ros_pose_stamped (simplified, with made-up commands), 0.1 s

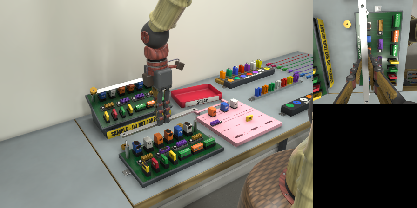R 533 91 120, -1 -1 -100, -100 2 1, 17. Base. Camera -160 514 589, 77 -45 -46, -53 -84 -6
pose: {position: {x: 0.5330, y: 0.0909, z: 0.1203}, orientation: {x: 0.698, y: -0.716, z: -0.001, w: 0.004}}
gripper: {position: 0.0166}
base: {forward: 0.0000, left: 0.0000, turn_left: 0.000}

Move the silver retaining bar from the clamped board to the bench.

pose: {position: {x: 0.5725, y: 0.0895, z: 0.1069}, orientation: {x: 0.698, y: -0.716, z: -0.001, w: 0.004}}
gripper: {position: 0.0084}
base: {forward: 0.0001, left: -0.0001, turn_left: 0.000}
